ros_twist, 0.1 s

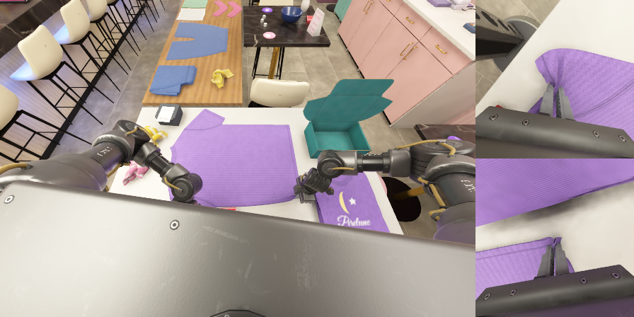R 351 -249 14, 0 0 -100, -99 -14 0, 5. L 189 203 15, 0 0 -100, 77 64 0, 8. Base. Head 8 62. Camera 113 9 768, 46 6 -88, 14 -99 0

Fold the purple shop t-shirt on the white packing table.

right_twist: {linear: {x: 0.000, y: 0.000, z: 0.000}, angular: {x: 0.00, y: 0.00, z: 0.00}}
right_gripper: {position: 0.007}
left_twist: {linear: {x: 0.000, y: 0.000, z: 0.000}, angular: {x: 0.00, y: 0.00, z: 0.00}}
left_gripper: {position: 0.003}
cmd_vel: {linear: {x: 0.000, y: 0.000}, angular: {z: 0.00}}
head: {pan: 0.00, tilt: 0.00}
